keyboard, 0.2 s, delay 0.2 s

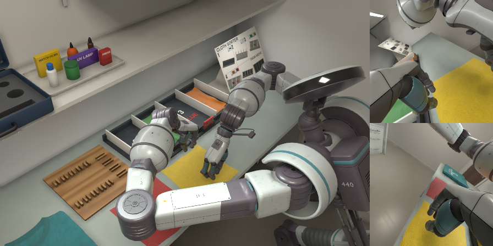R 147 1054 974, -1 100 -1, -67 -1 -74, 15, tips 21 40 153, 30 76 154, 6 76 155. L 39 1048 1129, 2 100 3, -66 3 -75, 15, tips 22 -40 153, 30 -76 155, 5 -76 155. Base. Camera 1131, 1 63 78, 100 -2 0

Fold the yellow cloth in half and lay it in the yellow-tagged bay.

R> d1 f6 s2 L> d1 f5 s2
